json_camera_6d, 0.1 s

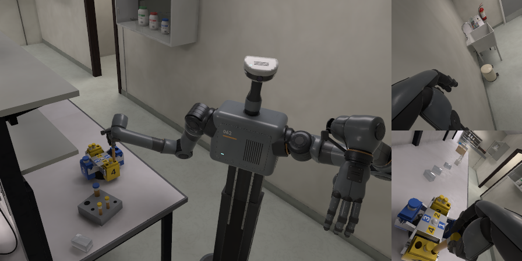R -453 75 1712, -7 84 54, -52 -49 70, 12, tips 17 31 123, 25 60 124, 6 60 125, -14 43 56. L 355 207 808, -6 85 53, 40 -46 79, 96, tips 17 13 122, 29 -106 123, 6 -107 125, -18 -107 121. Base. Camera 1238, 6 -85 -53
{"right": {"position": [-0.453, 0.075, 1.712], "rotation": [-0.854, 0.228, -0.467, -0.516, -0.489, 0.704], "gripper": 0.012, "thumb": [0.017, 0.031, 0.123], "index": [0.025, 0.060, 0.124], "middle": [0.006, 0.060, 0.125], "ring": [-0.014, 0.043, 0.056]}, "left": {"position": [0.355, 0.207, 0.808], "rotation": [-0.915, -0.259, 0.310, 0.399, -0.465, 0.790], "gripper": 0.096, "thumb": [0.017, 0.013, 0.122], "index": [0.029, -0.106, 0.123], "middle": [0.006, -0.107, 0.125], "ring": [-0.018, -0.107, 0.121]}, "base": [0.000, 0.000, 0.000]}

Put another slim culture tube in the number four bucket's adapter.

{"right": {"position": [-0.452, 0.085, 1.719], "rotation": [-0.854, 0.227, -0.468, -0.515, -0.490, 0.703], "gripper": 0.000, "thumb": [0.018, 0.044, 0.119], "index": [0.025, 0.054, 0.122], "middle": [0.006, 0.053, 0.122], "ring": [-0.013, 0.043, 0.056]}, "left": {"position": [0.355, 0.206, 0.809], "rotation": [-0.915, -0.259, 0.310, 0.400, -0.465, 0.790], "gripper": 0.096, "thumb": [0.017, 0.013, 0.122], "index": [0.029, -0.106, 0.123], "middle": [0.006, -0.107, 0.125], "ring": [-0.018, -0.107, 0.121]}, "base": [0.000, 0.000, 0.000]}
